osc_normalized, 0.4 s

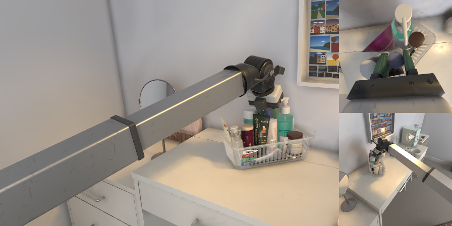R 991 721 164, 33 38 -87, 75 -67 -1, 35. Camera 629 -245 509, 3 95 -31, 99 -7 -10

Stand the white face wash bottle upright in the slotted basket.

[-0.003, -0.001, -0.059, 0.000, 0.005, 0.001, 1.00]
